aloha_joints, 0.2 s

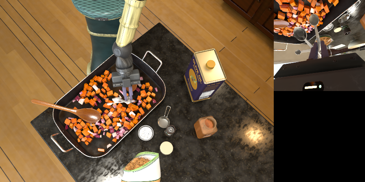R joints -51 44 -37 121 145 23 -123, 584 189 192, 63 13 -77, -19 98 1, 11. Torso joints 855. Camera 940 237 1239, -35 -1 -94, -5 100 1
[-0.887, 0.770, -0.652, 2.112, 2.539, 0.396, -2.141, 0.10, 0.855]

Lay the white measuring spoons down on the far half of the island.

[-0.815, 0.731, -0.478, 1.991, 2.444, 0.089, -1.953, 0.00, 0.856]
